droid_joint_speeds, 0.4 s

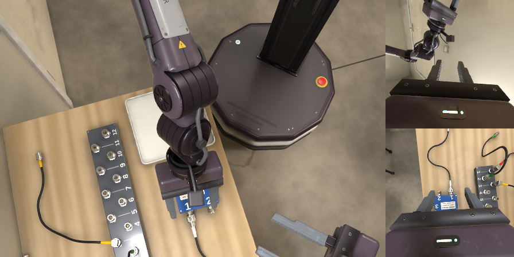R joints 108 14 -122 77 -41 9 -65, 657 -2 132, 38 29 -88, 68 -73 6, 70. L joints 91 42 -90 59 -17 72 74, 661 121 352, 0 -100 -9, 100 0 0, 38. Torso joints 693. Camera 725 31 895, -26 -14 -96, -48 88 0

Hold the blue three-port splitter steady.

[-0.08, -0.01, -0.02, -0.02, 0.02, -0.01, -0.01, 0.00, 0.00, 0.00, 0.00, 0.00, 0.00, 0.00, 0.00, 0.65, 0.000]
